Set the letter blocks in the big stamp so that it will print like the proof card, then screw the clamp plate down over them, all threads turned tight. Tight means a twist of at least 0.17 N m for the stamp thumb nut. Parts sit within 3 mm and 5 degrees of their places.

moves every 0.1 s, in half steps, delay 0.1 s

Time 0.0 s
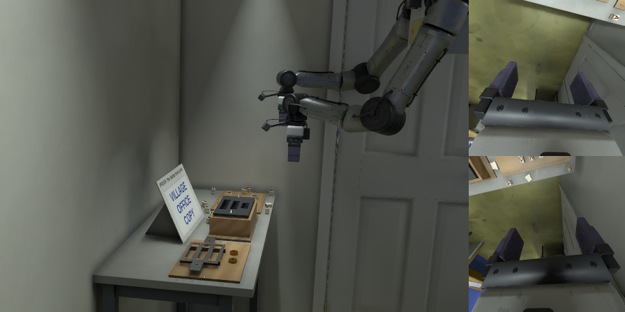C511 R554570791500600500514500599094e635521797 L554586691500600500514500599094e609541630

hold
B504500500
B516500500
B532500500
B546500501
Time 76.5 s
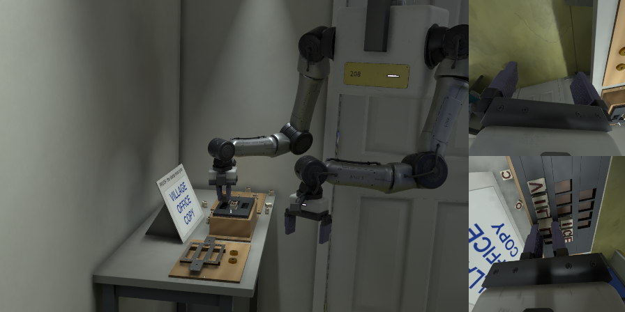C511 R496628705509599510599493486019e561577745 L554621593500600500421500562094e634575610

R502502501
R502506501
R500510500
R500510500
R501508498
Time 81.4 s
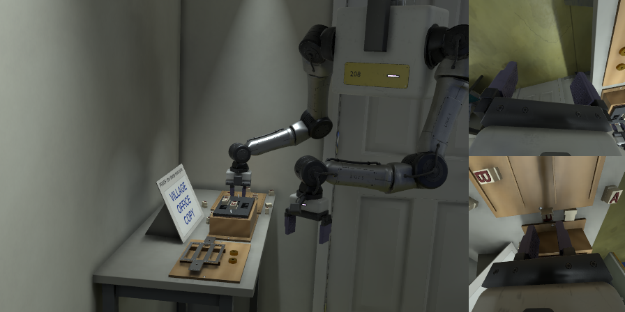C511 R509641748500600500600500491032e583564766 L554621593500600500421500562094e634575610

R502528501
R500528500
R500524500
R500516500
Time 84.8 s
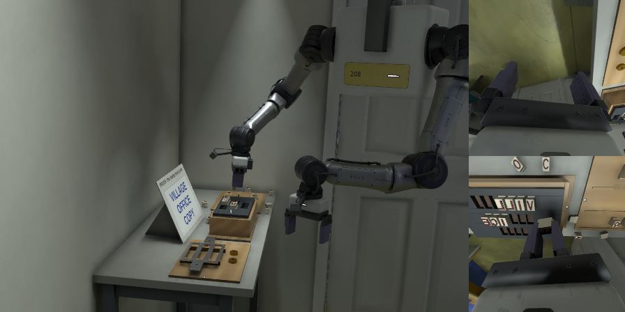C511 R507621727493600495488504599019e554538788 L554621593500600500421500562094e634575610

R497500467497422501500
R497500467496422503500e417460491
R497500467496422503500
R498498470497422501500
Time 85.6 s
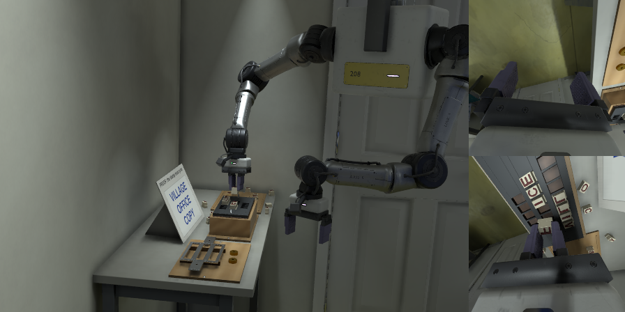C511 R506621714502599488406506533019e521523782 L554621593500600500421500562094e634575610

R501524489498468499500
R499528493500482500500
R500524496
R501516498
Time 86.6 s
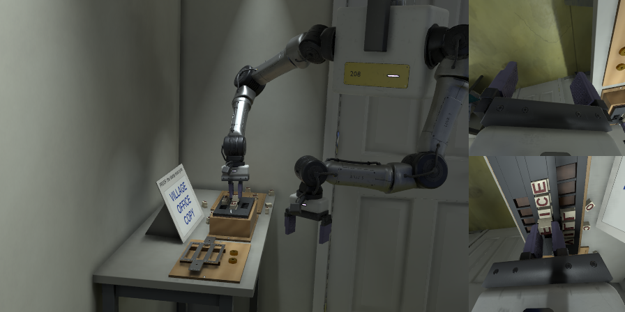C511 R506628712505599488401507513019e517527777 L554621593500600500421500562094e634575610

R499510502
R500510500
R500510500
hold
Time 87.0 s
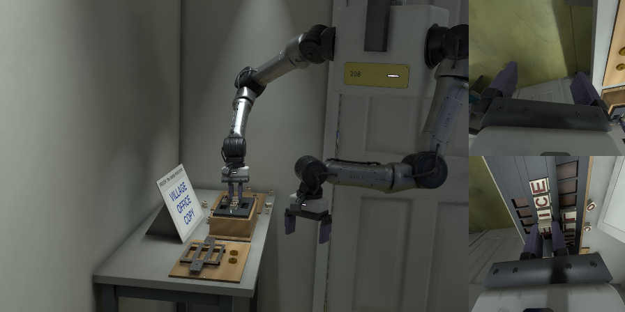C511 R506629712505599488401507513019e518529777 L554621593500600500421500562094e634575610

R497504501
R496502503
R497502505
R498502504504500502500
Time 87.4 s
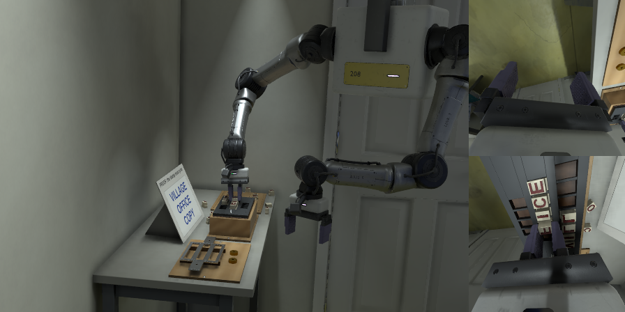C511 R506630712505599488401507513019e518529777 L554621593500600500421500562094e634575610

R499504502509500505500
R500506500513502505500
R499508497515502506500
R499508497515500506500
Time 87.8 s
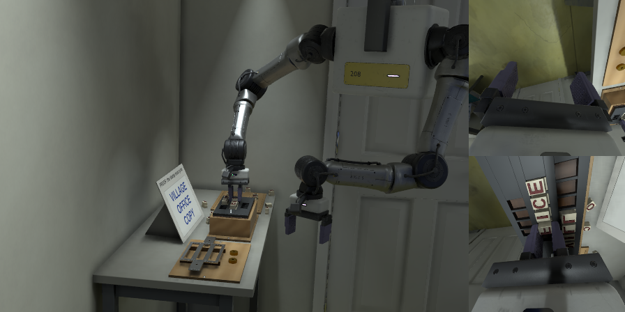C511 R506631712503600493401504513019e519531776 L554621593500600500421500562094e634575610

R499506497512500504500
R498504499505500503500
R500502500502500501510
R500502500500500500507
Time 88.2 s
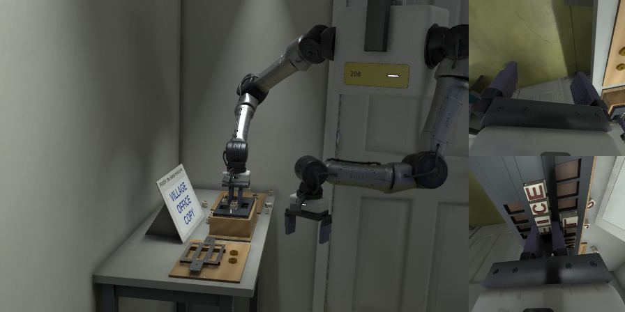C511 R506632712500600501401500514019e520535774 L554621593500600500421500562094e634575610

hold
hold
hold
hold
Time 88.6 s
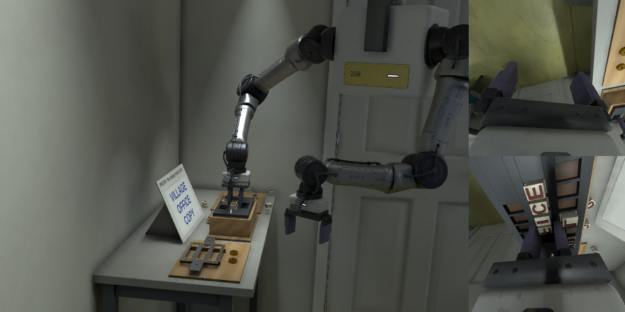C511 R506633712500600501401500514026e520535774 L554621593500600500421500562094e634575610

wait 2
R500490500
R500480500
R497468501
R501462503500502500506
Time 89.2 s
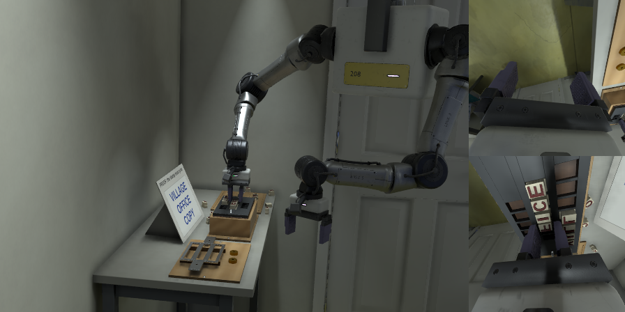C511 R506630712500600501401500514026e519534775 L554621593500600500421500562094e634575610

R506470510500510500500
R517486520500522500500
R529498535500542500500
R540500550498558499500e559494544
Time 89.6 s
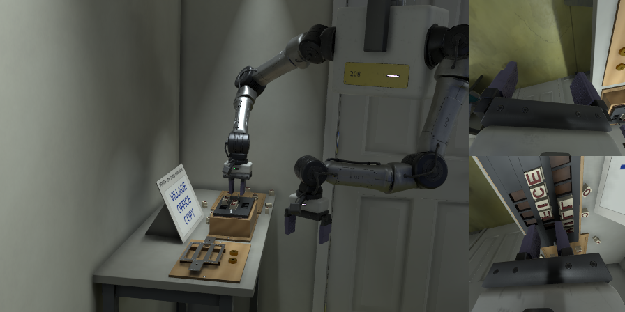C511 R508625715500600501403500525032e518528777 L554621593500600500421500562094e634575610

R547500562500572500500
R552500569500578500500
R554502570500580500500
R554502570500582500500
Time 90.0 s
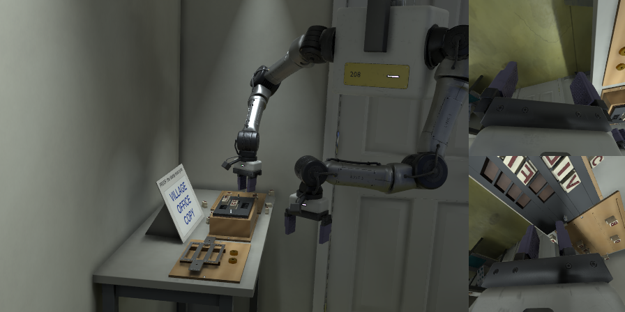C511 R517625728501600500428500570032e533527787 L554621593500600500421500562094e634576610

R554506570502582501500
R552514569502580501500
R549534566500576500500
R546552560500570500500
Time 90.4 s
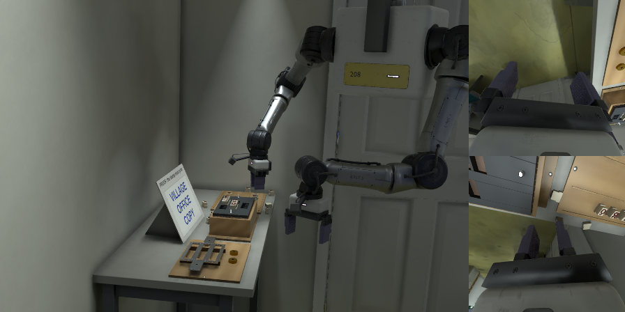C511 R528627743501600500479500598032e559528795 L554621593500600500421500562094e634576610

R534564542499552502500
R522566527501534503500
R511552514500518500500
R504532505
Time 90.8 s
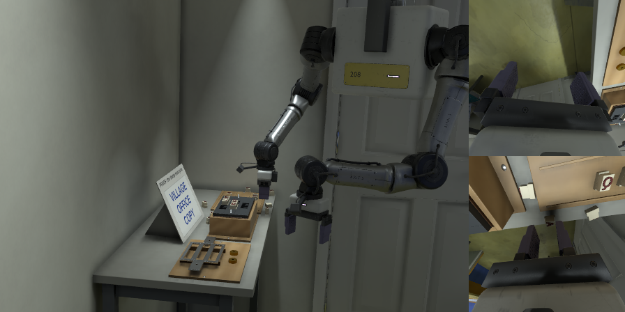C511 R534640751500600500513500599032e576535792 L554621593500600500421500562094e634576610

R499514502
hold
hold
hold
R502508501
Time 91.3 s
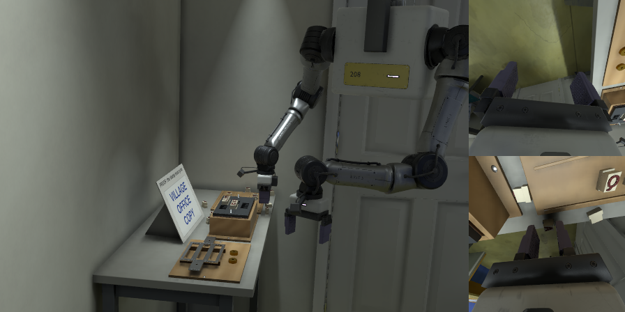C511 R535642752500600500514500599032e577538790 L554621593500600500421500562094e634576610

R504518502502502501500
R502526501
R500528500500500500500
R500528500
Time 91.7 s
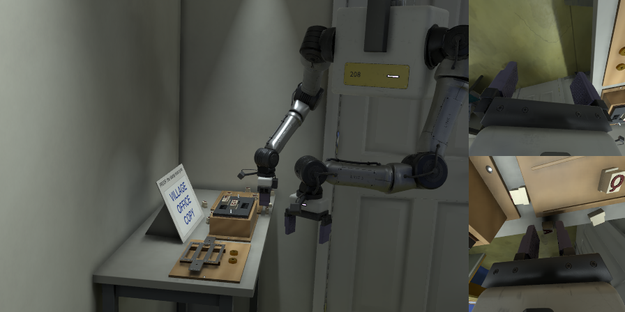C511 R535646752500600500515500599032e577540789 L554621593500600500421500562094e634576610

R500524500
R502516501
R500510500
hold
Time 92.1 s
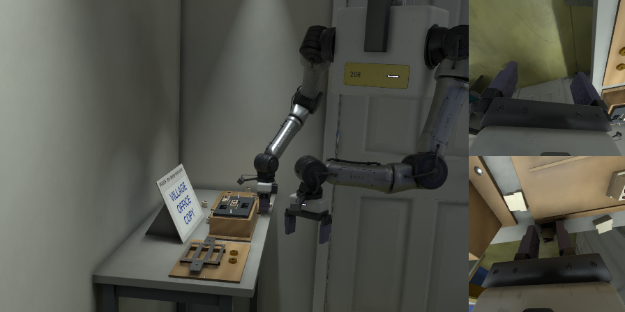C511 R535650752500600500515500599032e577543787 L554621593500600500421500562094e634576610

hold
hold
R502500501500500500468
hold
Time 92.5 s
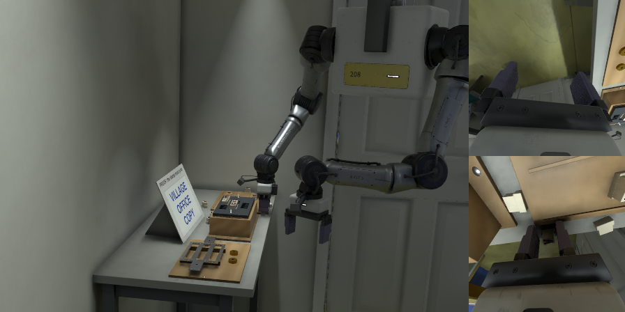C511 R535651752500600500515500599032e577544787 L554621593500600500421500562094e634576610

hold
hold
hold
hold
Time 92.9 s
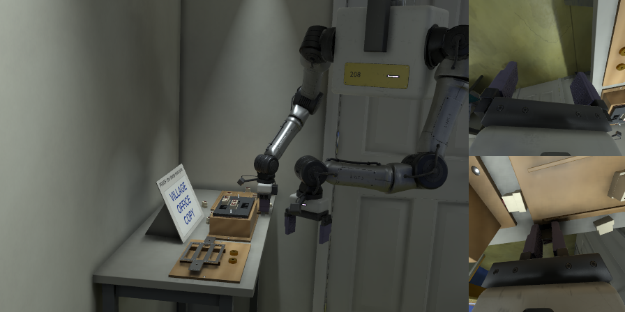C511 R535651752500600500515500599019e577544787 L554621593500600500421500562094e634576610

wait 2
R500492500
R498480499
R497462496500496500500
R492444489500490500500
R479428476498478499500
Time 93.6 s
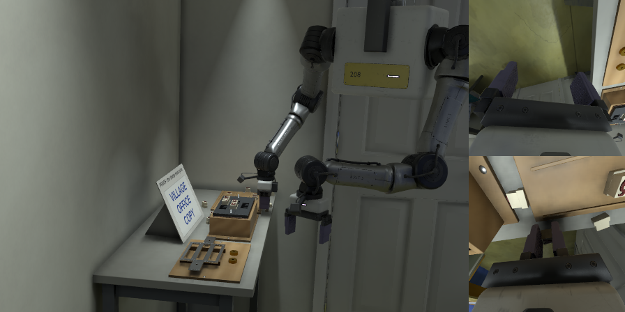C511 R535647751500600500514500599019e577541788 L554621593500600500421500562094e634576610

R465416459497464496500
R449412438498446495500e393448524
R440414424498434495500
R433426416497426492500
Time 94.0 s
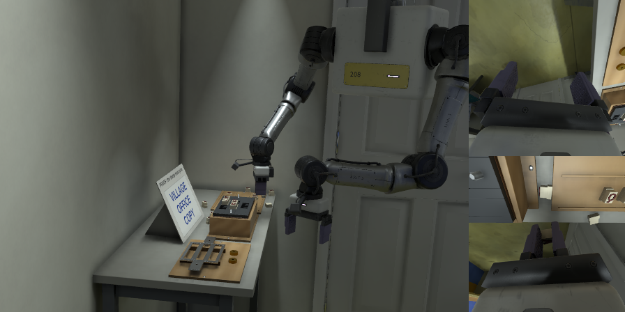C511 R529631743502600499489501599019e565531794 L554621593500600500421500562094e634576610

R433440416497424492500
R432460413499422493500
R434478414501424494500
R432492418502426492500
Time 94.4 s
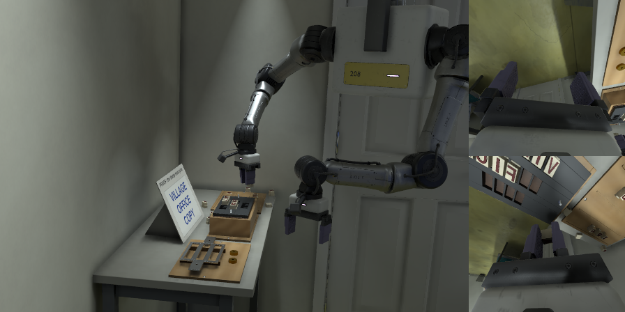C511 R515618726507600501439503579019e534525789 L554621593500600500421500562094e634575610

R434498423504428493500
R437508430503432495500
R446520434502440496500
R459536448502454496500
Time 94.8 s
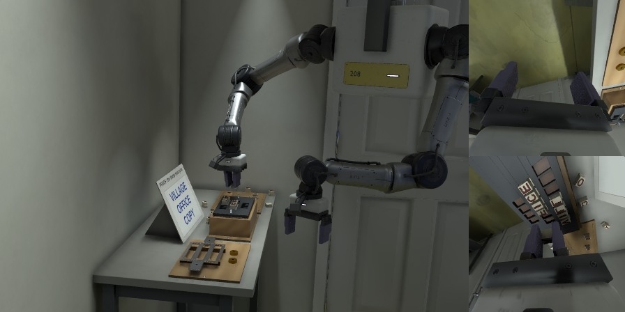C511 R502617709509599508408506538019e513528773 L554621593500600500421500562094e634575610

R472546463503468499500
R486540484500484500500
R496528495
R500516500
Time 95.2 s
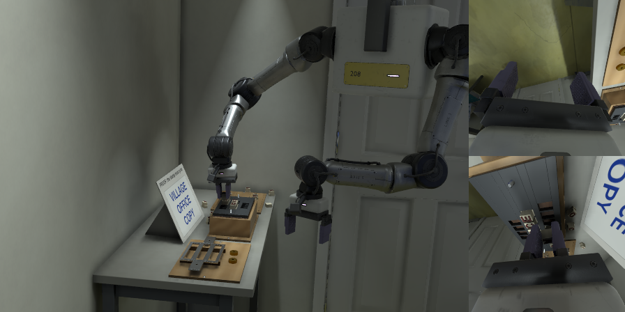C511 R496625701509599511401507515019e512539764 L554621593500600500421500562094e634575610

R500510500
R500506500
R500502500
hold
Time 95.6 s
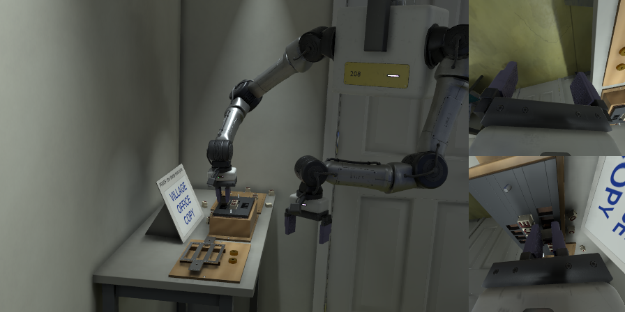C511 R496628701509599511401507514019e513541763 L554621593500600500421500562094e634575610

hold
R500500500
R500504500
R500508500
R500510500
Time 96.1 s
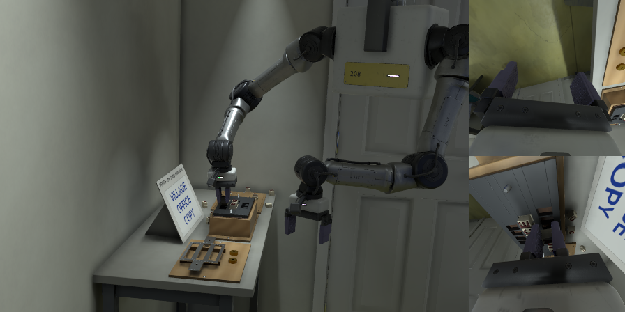C511 R496628701509599511401507515019e513541763 L554621593500600500421500562094e634575610

R499510502
R499508502
R498504499
R497502496
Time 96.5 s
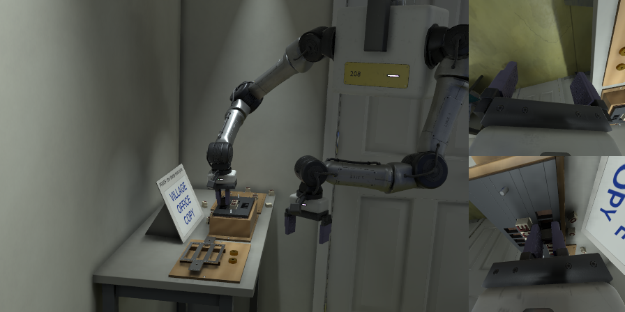C511 R496630701509599511401507515019e514542763 L554621593500600500421500562094e634575610

R496502495
R496502498499500502500
R498504499495500504500
R499504502491500509500
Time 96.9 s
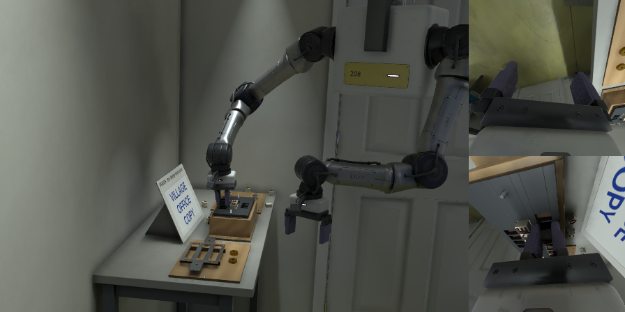C511 R495631701509599511401507515019e514543762 L554621593500600500421500562094e634575610

R499506502488500510500
R499506502488500510500
R499506502488500510500
R499504502
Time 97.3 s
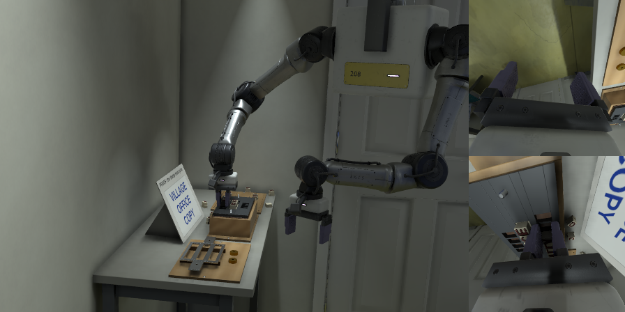C511 R495632701503600503401502514019e516542765 L554621593500600500421500562094e634575610

R499504502498500504510
R498502499500500500507
hold
hold
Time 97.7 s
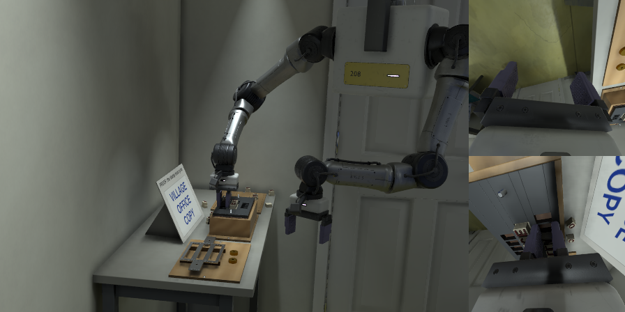C511 R495633701500600500401500514019e516541766 L554621593500600500421500562094e634575610

hold
hold
hold
hold
hold
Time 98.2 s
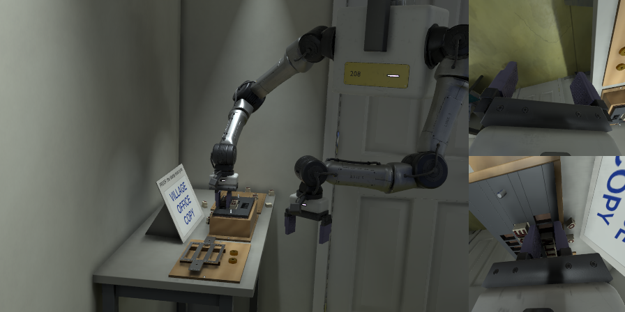C511 R495633701500600500401500514026e516542766 L554621593500600500421500562094e634575610

R502492501
R502482501
R499468502
R499464502500500500510
R506472510497500501500e497474519
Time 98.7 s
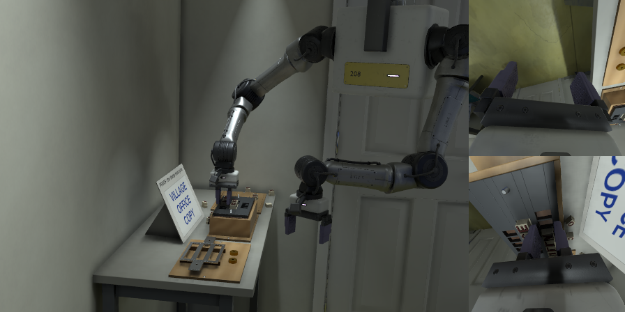C511 R495629701500600500401500514026e515539767 L554621593500600500421500562094e634575610

R515484523
R532494548493502501500
R540498568487504503500
R551500589485504503500e490404542
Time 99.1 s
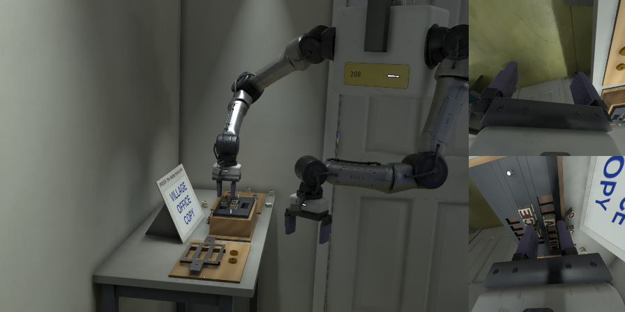C511 R498625706499600497401500515036e515532773 L554621593500600500421500562094e634576610

R556500596483504503500e468388524
R548498581486502502500e467410508
R537500559488502501500e486446506
R531502545490502502500e498468508
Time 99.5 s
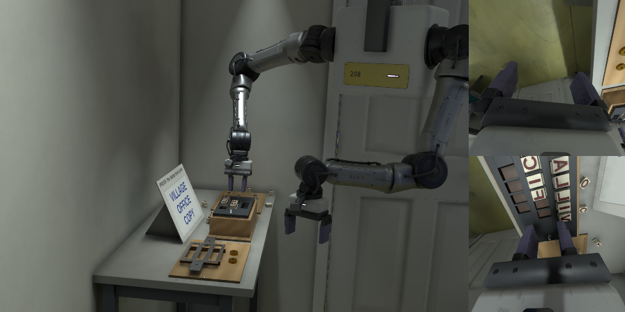C511 R508625725497599486402500517036e511513778 L554621593500600500421500562094e634576610

R526502545492504503500e495474502
R527504548492504503500e482474491
R530510551492502503500e481482488
R533520553491502500500e498498499
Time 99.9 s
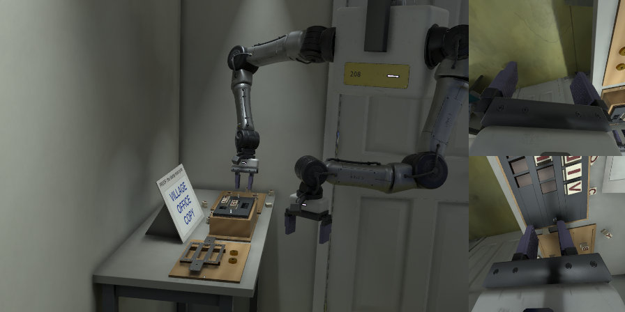C511 R514625734495598480402499520036e509506778 L554621593500600500421500562094e634576610

R527538543493502501500e522524514
R517556529496502500500
R506564510
R502562501
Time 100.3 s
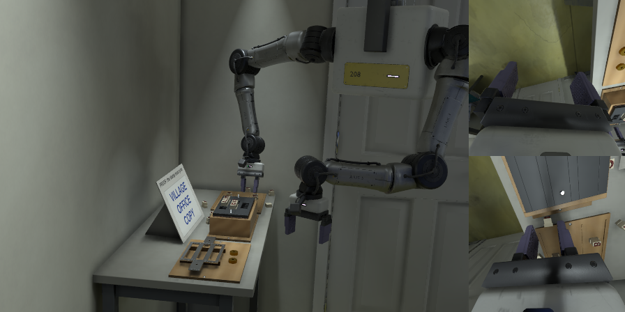C511 R519633743495597475402500521036e513511780 L554621593500600500421500562094e634576610

R499546497
R500530500
hold
hold
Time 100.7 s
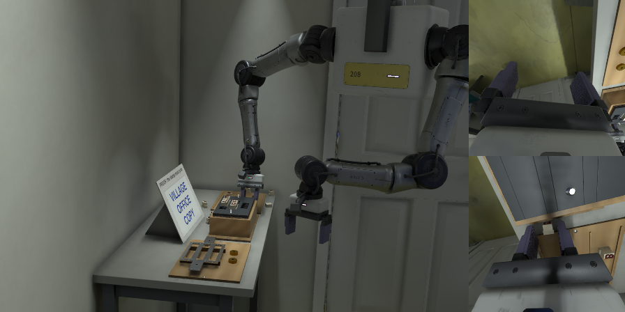C511 R520643743495597475402500521036e517521780 L554621593500600500421500562094e634576610

R500500500
hold
R500502500
R500508500
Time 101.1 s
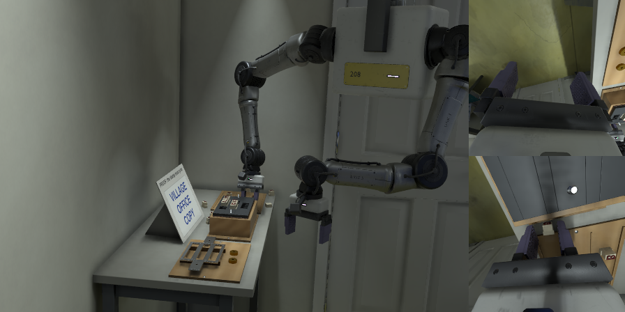C511 R520643743495597475402500521036e517521780 L554621593500600500421500562094e634576610

R501518498500502500500
R503526499
R502530501
R500528500
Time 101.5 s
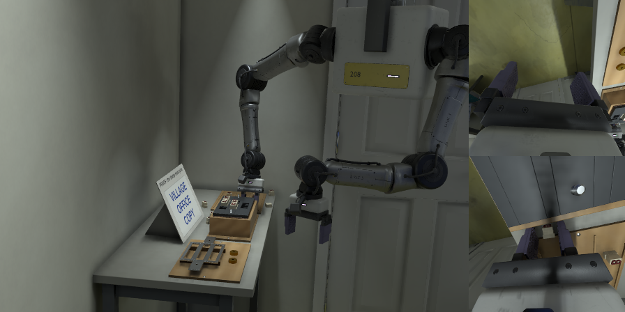C511 R520647743495597475402500522036e519524780 L554621593500600500421500562094e634576610

R500524500
R500516500
R500510500
hold
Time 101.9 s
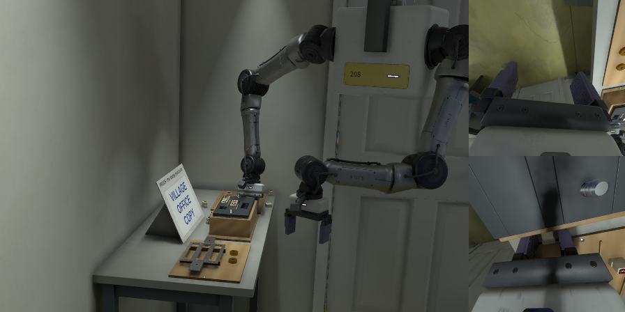C511 R520652743495597475402500522036e520529779 L554621593500600500421500562094e634576610

R500502500
hold
R500500500500500500464
R500500500
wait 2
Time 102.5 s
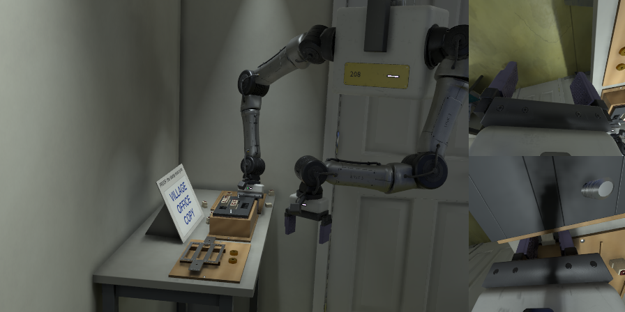C511 R520652743495597475402500522036e521529779 L554621593500600500421500562094e634576610

hold
hold
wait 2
R500490500
R500478500
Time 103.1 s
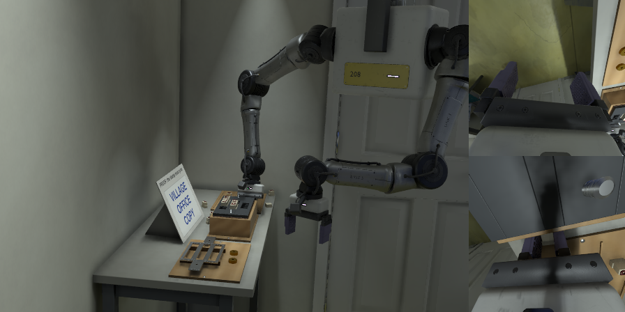C511 R520652743495597475402500522023e521529779 L554621593500600500421500562094e634576610

R499456502
R499438502
R498420499499498502500
R497412492499494502500e460418500
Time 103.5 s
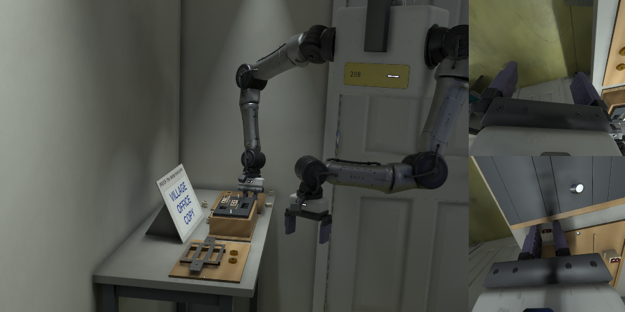C511 R520644744495597475402500522023e518522780 L554621593500600500421500562094e634576610

R498418477498482499500e437420474
R497432458498468499500e423438449
R495454444500458500500e436462449
R494474436500450500500e460484464
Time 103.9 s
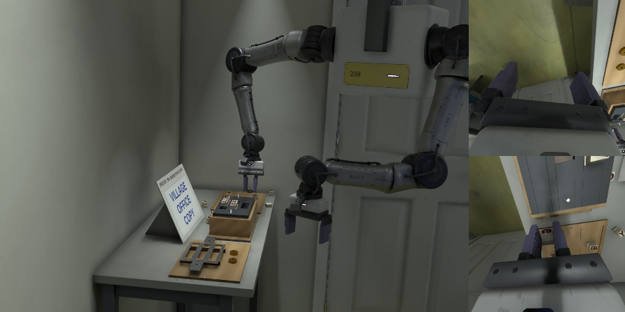C511 R520627739497597474400500509023e506506776 L554621593500600500421500562094e634575610

R496486437500448500500
R497492440500450500500
R496498442500452500500
R497502445500454500500
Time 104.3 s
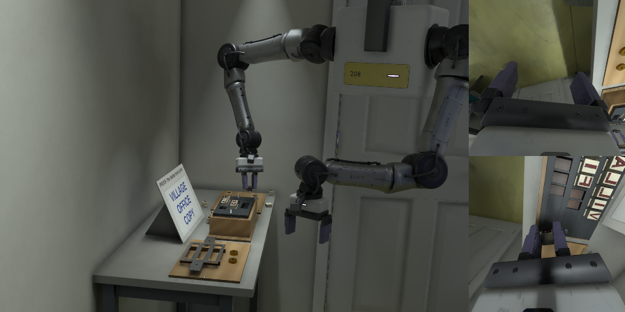C511 R519623726506597475403499474023e500505769 L554621593500600500421500562094e634575610

R496502442500450500500
R495500435501444498500
R495498427501438498500
R495498419500430500500
